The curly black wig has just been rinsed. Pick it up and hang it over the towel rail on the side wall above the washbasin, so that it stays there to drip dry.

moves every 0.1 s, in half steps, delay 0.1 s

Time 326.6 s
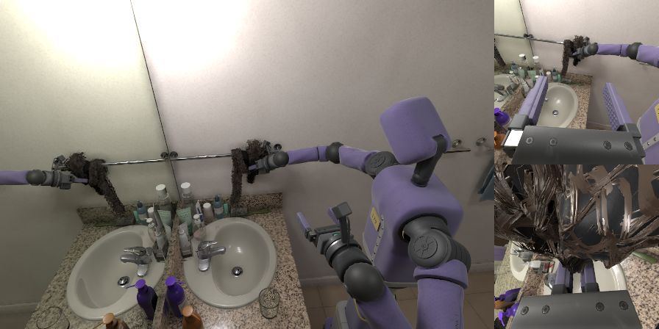C535 R496690509429555544570546555008e584652478 L535616362475507597597507524068e579652291

hold
hold
hold
hold
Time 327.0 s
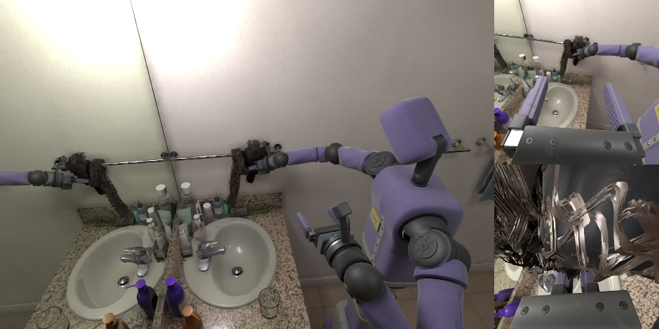C535 R496691510429555544569544557008e584652478 L535616362475507597597507524068e579652291

hold
hold
hold
hold
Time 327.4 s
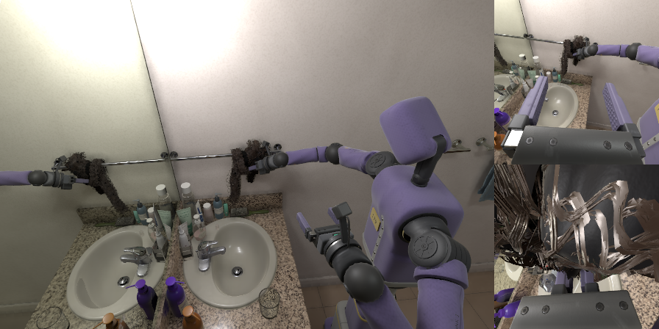C535 R496691510429555544569544557008e584652478 L535616362475507597597507524068e579652291

hold
hold
hold
hold
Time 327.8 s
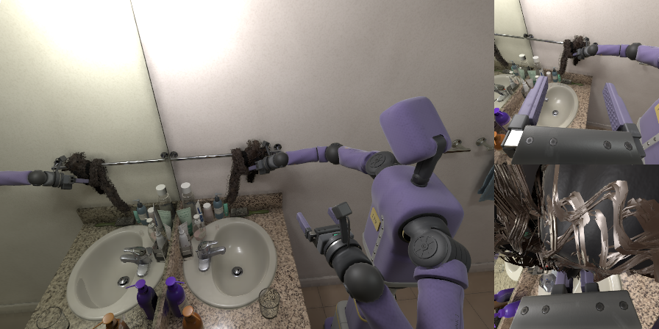C535 R496691510429555544569544557008e584652478 L535616362475507597597507524068e579652291

hold
hold
hold
hold
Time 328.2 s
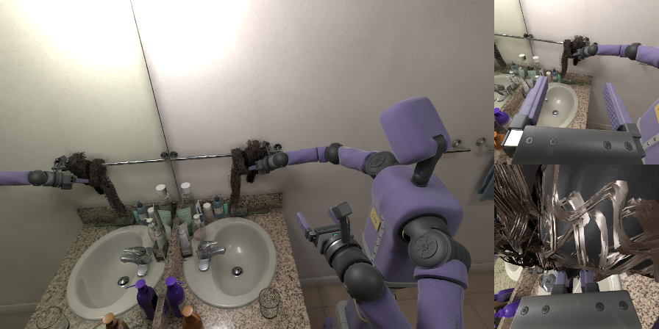C535 R496691510429555544569544557008e584652478 L535616362475507597597507524068e579652291

hold
hold
hold
hold
